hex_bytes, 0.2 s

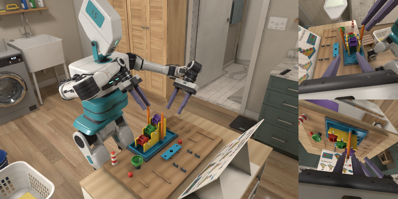R -36 608 967, 54 76 -35, 55 -1 84, 26. L 113 647 989, -49 71 -51, -73 -1 68, 62. Camera 832, -2 51 86, 100 3 0

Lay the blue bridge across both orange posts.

6B17A2703800800800CC57D365B973800800800833
